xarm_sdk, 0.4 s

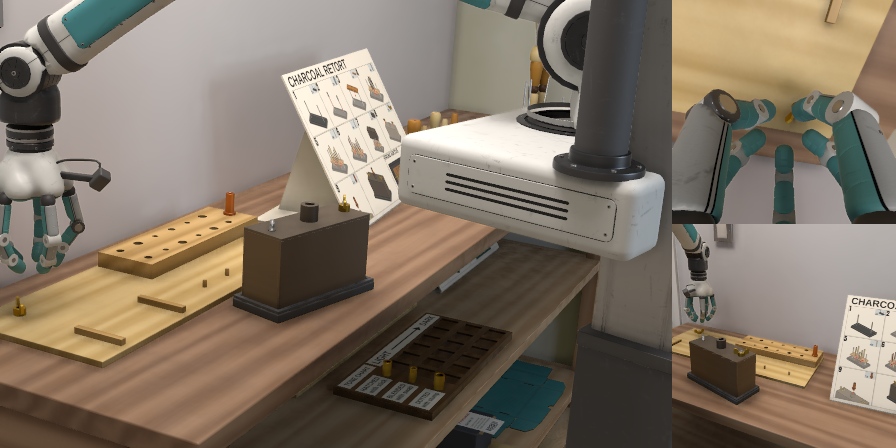R 652 344 86, -1 -1 -100, 48 88 -1, 34, tips 0 -25 147, 24 -8 147, 15 20 147, -14 20 146, -24 -8 147. Base. Camera -531 1188 580, 60 -75 -29, -77 -64 6
arm.set_servo_cartesian([651.8, 343.8, 85.8, -179.5, -0.2, 151.1])
arm.set_gripper_position(183)
arm.move_thumb(0.0, -25.3, 146.7)
arm.move_index(23.8, -8.0, 146.5)
arm.move_middle(14.6, 20.4, 146.5)
arm.move_ring(-14.4, 20.2, 146.2)
arm.move_little(-23.8, -8.0, 146.8)
base.move(0.0, 0.0, 0.0)

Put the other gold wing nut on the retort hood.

arm.set_servo_cartesian([655.2, 360.6, 68.7, -179.8, 0.2, 155.6])
arm.set_gripper_position(184)
arm.move_thumb(0.0, -25.1, 146.7)
arm.move_index(23.9, -8.2, 146.5)
arm.move_middle(14.5, 21.2, 146.5)
arm.move_ring(-14.0, 19.4, 146.2)
arm.move_little(-23.4, -7.9, 146.3)
base.move(0.0, -0.1, 0.0)
